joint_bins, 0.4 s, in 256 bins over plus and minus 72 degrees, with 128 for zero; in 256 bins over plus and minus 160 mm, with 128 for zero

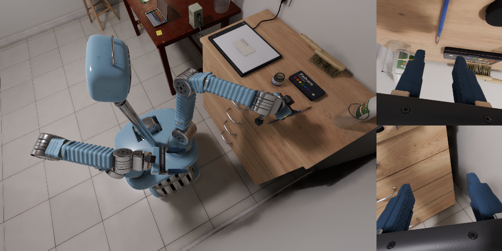R joints -22 -16 31 124 37 21 136, 276 116 66, 38 86 -34, 92 -40 0, 72. L joints 30 -17 6 89 -58 69 58, 299 608 85, 12 76 -64, -99 15 0, 39. Torso joints 236. Camera 458 109 745, -41 13 -90, 46 88 -8

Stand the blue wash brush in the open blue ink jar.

128 128 128 128 128 128 128 195 128 128 127 129 128 127 128 87 128
